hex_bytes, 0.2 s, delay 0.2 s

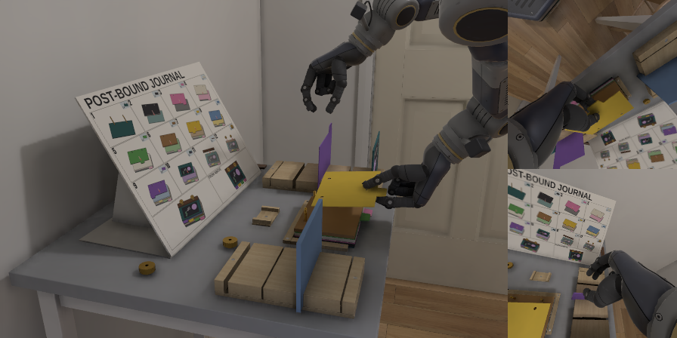R 132 223 984, -19 94 -28, -81 1 58, 25, tips 15 27 124, 24 67 125, 6 67 125, -10 40 66, -22 39 60. L 198 331 793, -94 17 30, -16 -99 5, 0, tips 15 -40 124, 24 -53 125, 7 -52 125, -10 -43 56, -22 -42 50. Base. Camera 414, -1 34 94, 100 3 0

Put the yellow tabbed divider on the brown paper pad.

800800800800800800BCA80080080080080080080080080080080080080080080080C7DB8958797FD866FFC800800800800800800800800800800800800800800800800800800
